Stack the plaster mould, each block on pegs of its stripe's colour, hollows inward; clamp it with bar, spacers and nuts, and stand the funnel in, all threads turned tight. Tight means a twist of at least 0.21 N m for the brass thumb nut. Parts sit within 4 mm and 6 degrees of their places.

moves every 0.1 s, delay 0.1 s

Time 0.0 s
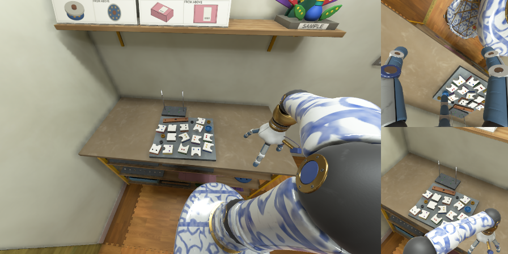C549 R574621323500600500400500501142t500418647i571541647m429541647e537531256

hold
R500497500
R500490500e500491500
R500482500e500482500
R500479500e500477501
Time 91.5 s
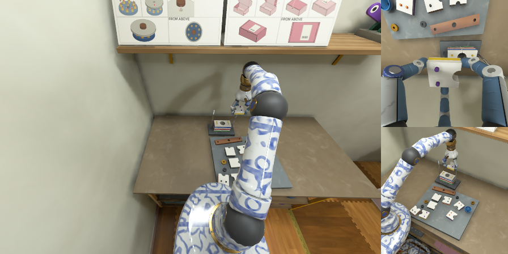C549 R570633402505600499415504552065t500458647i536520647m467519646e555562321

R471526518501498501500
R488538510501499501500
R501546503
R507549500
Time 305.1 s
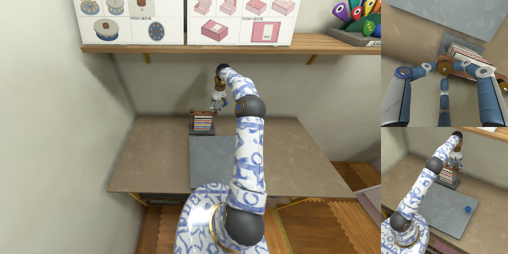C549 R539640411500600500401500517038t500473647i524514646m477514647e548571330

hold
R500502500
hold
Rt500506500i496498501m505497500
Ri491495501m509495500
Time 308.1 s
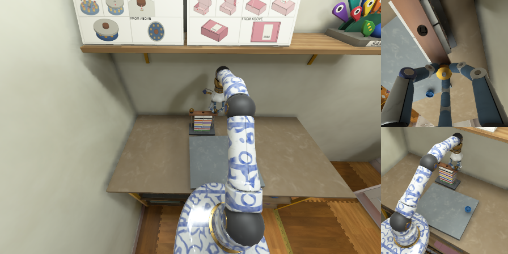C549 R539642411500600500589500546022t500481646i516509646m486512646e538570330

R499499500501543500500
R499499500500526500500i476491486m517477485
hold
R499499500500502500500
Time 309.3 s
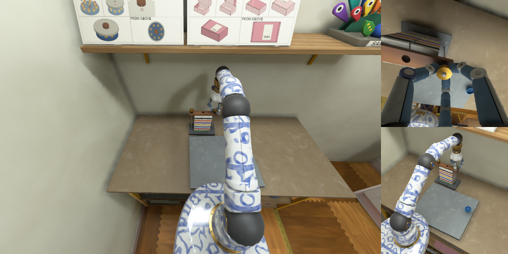C549 R539642411500600500596500473022t500480646i516509646m486512646e535570330

R499499500501513500500
R499499500501524500500i477492487m515474485
R498499500500518500500
R498499501
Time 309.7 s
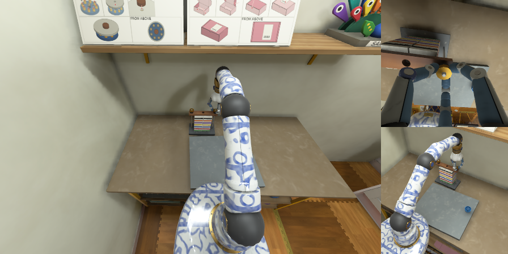C549 R539642411500600500590500457022t500480646i516509646m486512646e534569330

R499499501500502500500i476494487m513472484
hold
Rt500515493i483494491m513479488
Rt500505498i494499498m505494497
Rt500499500i500501500m499500500
Ri501501500m498500500
Rt500498500m498499500
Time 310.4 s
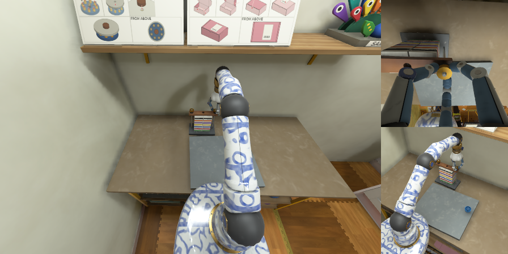C549 R539642411500600500588500452025t500479646i518509647m487515646e534570330

Rt500498500i501501500m498499500
Rt500495500i505503500m494500500
Rt500496500i505504500m492500500
Rm492498500
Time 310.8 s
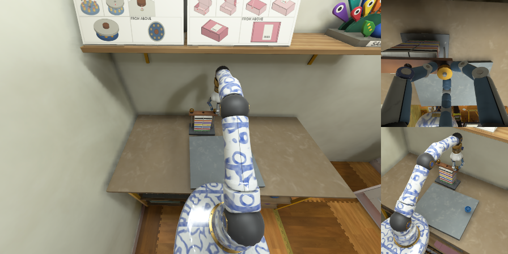C549 R539642411500600500587500451033t500475647i521511647m482516646e534570330

Ri501502500m496498500
hold
hold
R500490500
R502480498t500497500i503501500m498501500
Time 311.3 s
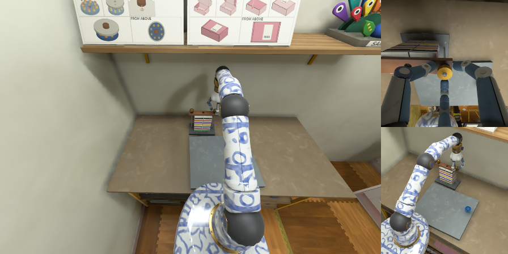C549 R539642411500600500587500451038t500473647i523514647m476514646e534570330

R512478487t500491500i507504500m493504500
R524483475t500491500i508504500m492504500
R534490466e516466473
R539499462i503502500
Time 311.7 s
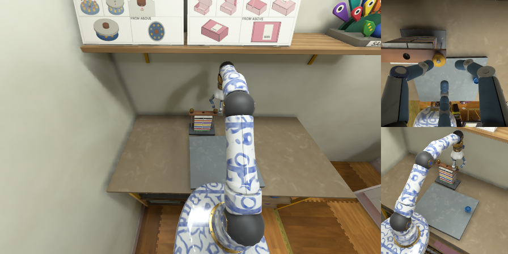C549 R544635406500600500587500451051t500466647i529516647m471517647e536563325

R540507461t500499500m499501500
R539514461
R537522464
R535529466499499500500
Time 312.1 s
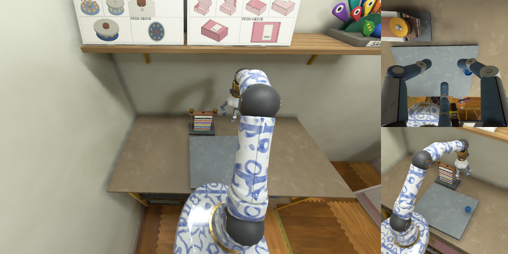C549 R561637390500600501587500452057t500464647i531518647m468518647e543551314

R533534468
R531537470
R531539471
R530539471
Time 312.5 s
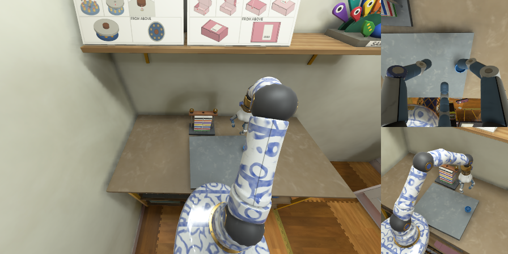C549 R575651376500600500588500452057t500464647i531518647m468518647e548549310

R528537472
R526534474
R520526480
R514517487
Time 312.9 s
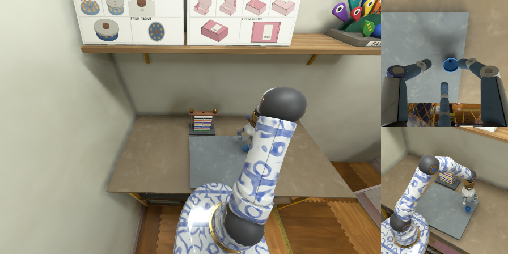C549 R587667364500600500588500452057t500464647i531518647m468518647e555552311

R506508494
R502502498
hold
hold
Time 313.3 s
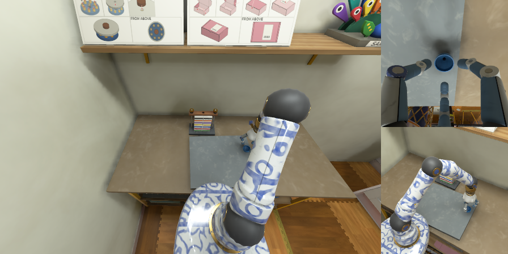C549 R591672361500600500588500452057t500464647i531518647m468518647e558553312

hold
R499506500
R499513500500499500500
R499518501
R500518501
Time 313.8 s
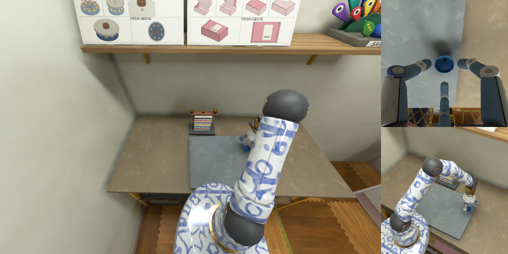C549 R591674361500600500588500453057t500464647i531518647m468518647e559554313

R500515500
R500512499
R500507500
hold
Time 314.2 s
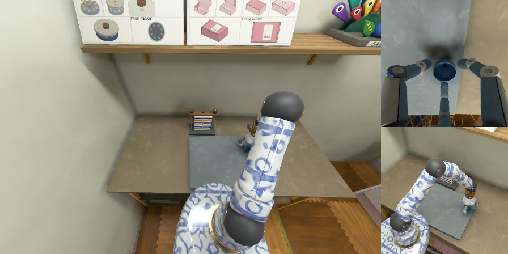C549 R590681361500600500588500453057t500464647i531518647m468518647e560558316

R500500500
Rt500503500i497498500m502499500
Rt500505500i496497500m504498500
Rt500505500i495497500
Rt500505500i495497500m504498500
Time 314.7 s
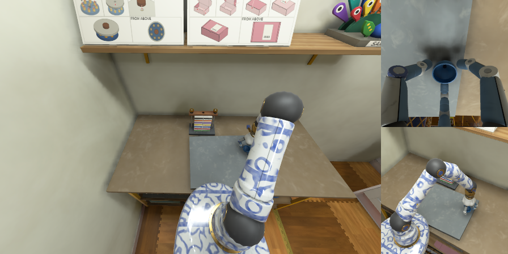C549 R590682361500600500588500453052t500466647i529517647m470517647e560558316

Rt500501500i499500500m501499500
Rt500504499i495497499m505497499
Rt500505498i493496497m507496497
Rm507496498
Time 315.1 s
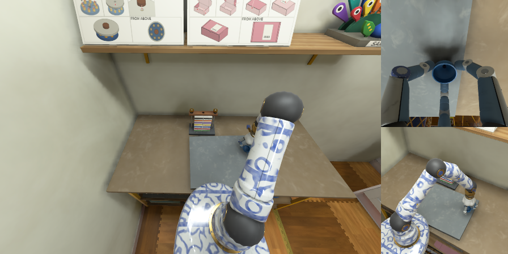C549 R590682361500600500588500453044t500471646i526515647m473515646e560558316

R500499500t500505499i493496498m507496498
R500494500i493497498
R500487500
R500480499
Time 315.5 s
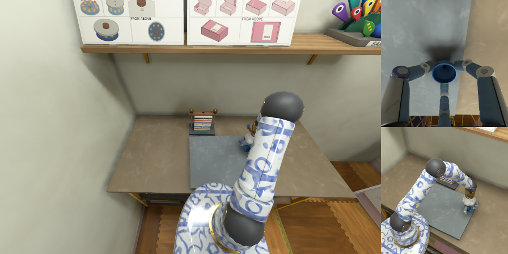C549 R590680361500600500588500453043t500471646i525514646m474515646e560557316

R500477500
R500480500
R500486500
R500493500
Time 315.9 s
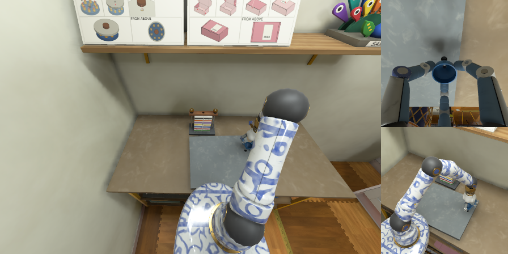C549 R591672361500600500588500453043t500471646i525514646m474515646e558553312

hold
hold
hold
R494493504
R487484509
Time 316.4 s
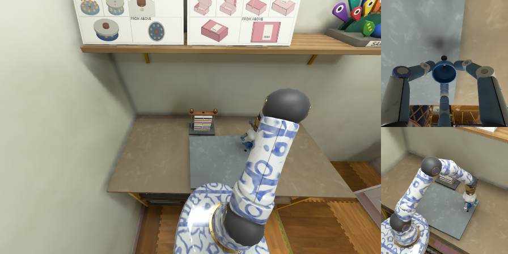C549 R590670361500600500588500453043t500471646i525514646m474515646e557552311

R479474515500501500500
R473467519
R469462522
R467460523
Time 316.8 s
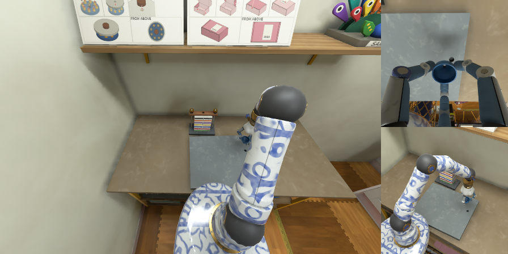C549 R582661367500600500588500452043t500471646i525514646m474515646e551549309

R467461523500501500500
R467461523
R466463524
R465465525500501501500
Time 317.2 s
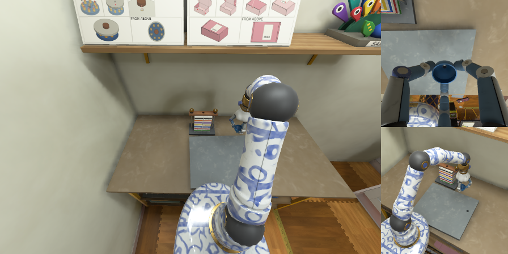C549 R567642378501600500587499451043t500471646i525514646m474515646e542546307

R462470528
R459477529e490509513
R456486531
R455492532
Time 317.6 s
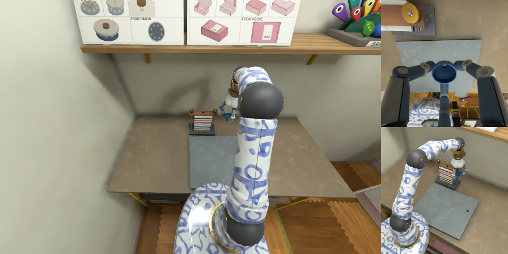C549 R552631388500600500587500451043t500471646i525514646m474515646e538548310

R455496533500501500500
R455499532
R456501531
R460501528
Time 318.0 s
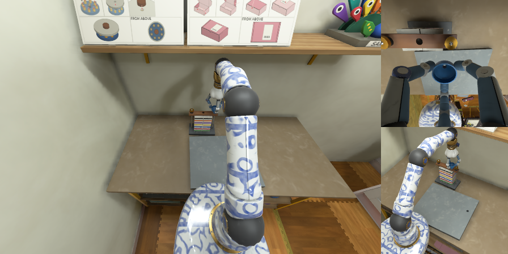C549 R531629403501600499587499450043t500471646i525514646m474515646e530561324

R470503521501501501500
R482506514
R492504507
hold
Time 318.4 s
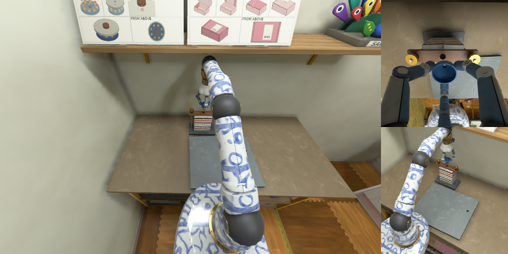C549 R520630410500600500586500449043t500471646i525514646m474515646e527570330

hold
hold
hold
hold
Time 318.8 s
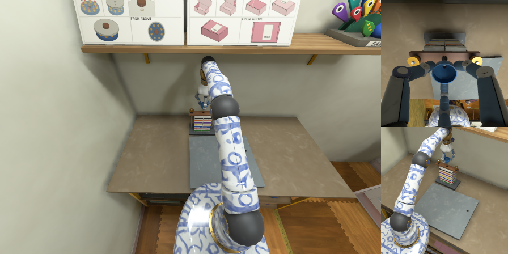C549 R519630411500600500586500449043t500471646i525514646m474515646e526571330

hold
R501500500
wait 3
R500507500
R500515500
R499517500
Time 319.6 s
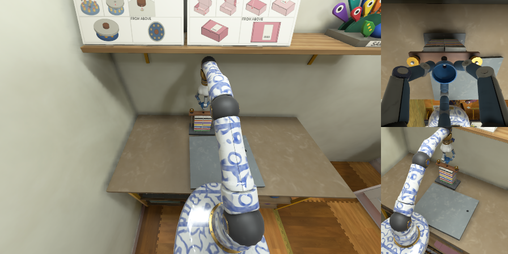C549 R519631411500600500586500449043t500471646i525514646m474515646e526571330

R499513500
R500509500
R500507500
R500505500
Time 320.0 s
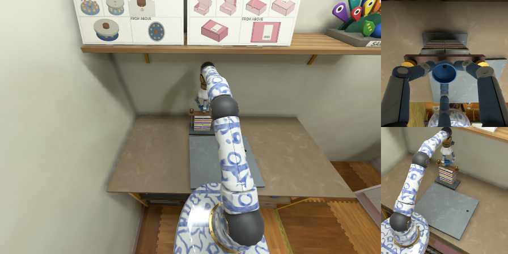C549 R519637411500600500586500449043t500471646i525514646m474515646e526571330

R500504499
hold
R500500500
hold
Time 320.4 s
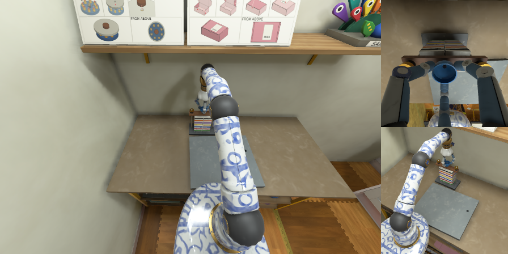C549 R519639411500600500586500449043t500471646i525514646m474515646e526571330

hold
R500503500
R500507500
hold
hold
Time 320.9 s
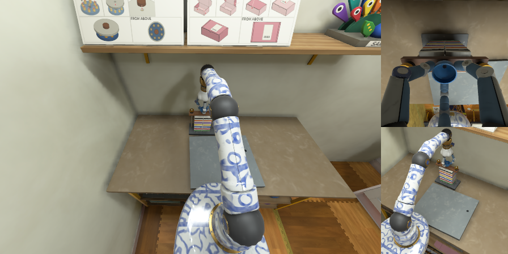C549 R519641411500600500586500449043t500471646i525514646m474515646e526571330

hold
Rt500504499i495498499m506498499
Rt500501500i498499500m502499500
Rt500499500i501500500m499500500
Rt500498500i501501500m499500500
Rt500498500i502501500m498501500
Rt500498500i502501500m498501500
Rt500494500i505503500m495503500
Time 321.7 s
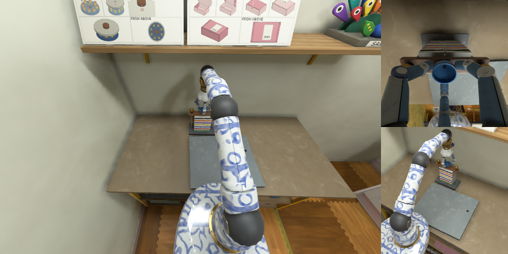C549 R519641411500600500586500449047t500469647i527515647m472516647e526571330

Rm496502500
hold
Rt500498500m499501500
R500499500i501501500
R500492500
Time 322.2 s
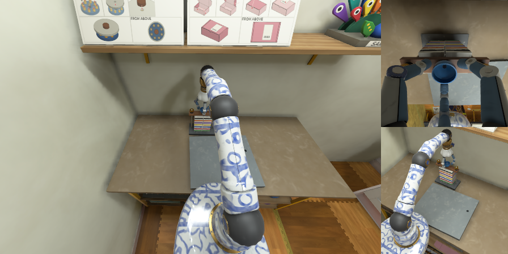C549 R519641411500600500586500449057t500463647i532518647m468518647e526571330

R501483499
R502475493
R504473485
R507482473
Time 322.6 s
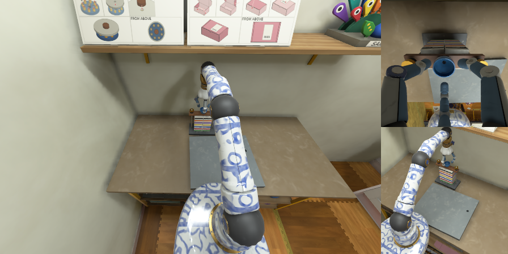C549 R520634409500600500586500449058t500463647i532518647m468519647e526566327

R509493462
R510499456
R511500454
R512500454
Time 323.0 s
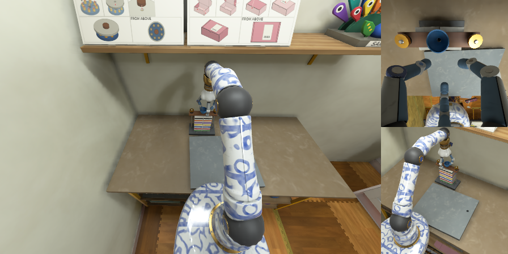C549 R523631396500600501586501449058t500463647i532518647m468519647e527553315

R512500455
R511500457
R510500461
R507500470
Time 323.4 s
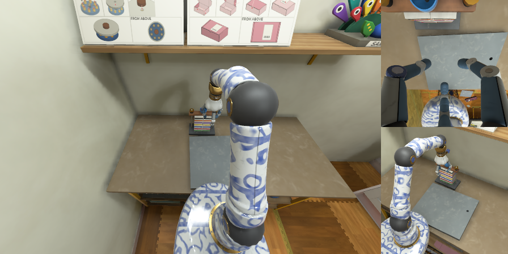C549 R528631377500600501586501449058t500463647i532518647m468519647e530541299

R505500480
R502500490
hold
hold
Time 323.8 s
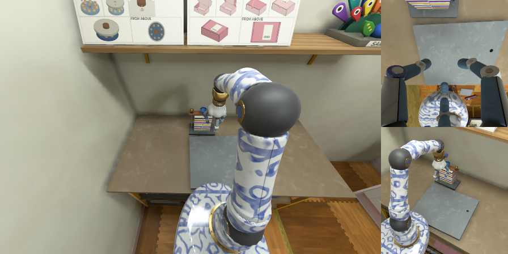C549 R530631368500600501586501449058t500463647i532518647m468519647e531538292

hold
hold
hold
hold
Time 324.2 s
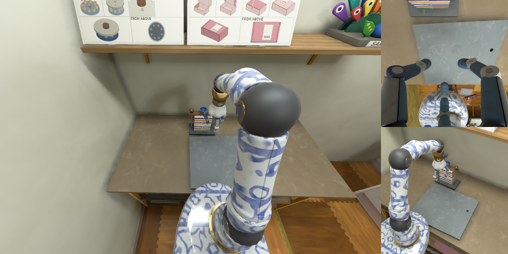C549 R530631367500600500586500449058t500463647i532518647m468519647e531538292

hold
hold
hold
hold
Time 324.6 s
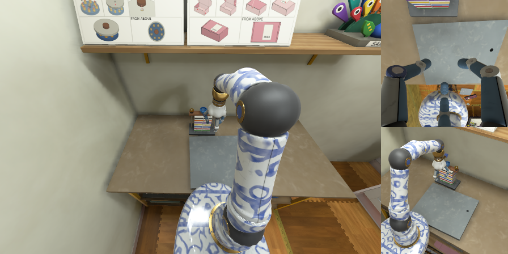C549 R530631367500600500586500449058t500463647i532518647m468519647e531538292

hold
hold
hold
hold
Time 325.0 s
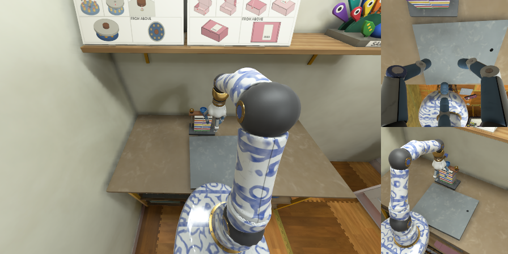C549 R530631367500600500586500449058t500463647i532518647m468519647e531538292

done
